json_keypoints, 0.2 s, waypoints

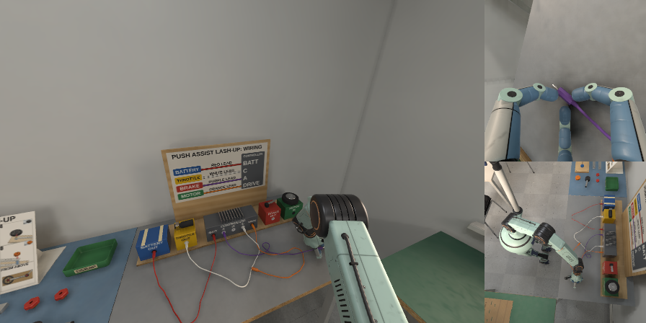R 484 -386 6, -4 -51 -86, 8 85 -52, 25, tips 0 -20 133, 18 9 132, -18 10 132. Base. Head -19 23. Camera 61 180 739, 87 -30 -39, -33 -94 0
{"arm": {"points": [488.4, -324.6, 109.1, 482.3, -405.3, 17.8, 486.0, -367.3, -5.2], "thumb": [0.0, -20.3, 132.7], "index": [18.0, 9.3, 131.9], "middle": [-17.8, 9.8, 132.1]}, "base": [0.0, 0.0, 0.000], "head": [-0.337, 0.404]}

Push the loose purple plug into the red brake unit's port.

{"arm": {"points": [488.4, -324.8, 109.6, 482.3, -405.7, 18.4, 486.0, -367.4, -4.8], "index": [18.0, 10.2, 132.5], "middle": [-18.4, 9.9, 132.4]}, "base": [-0.1, 0.0, 0.000], "head": [-0.339, 0.402]}
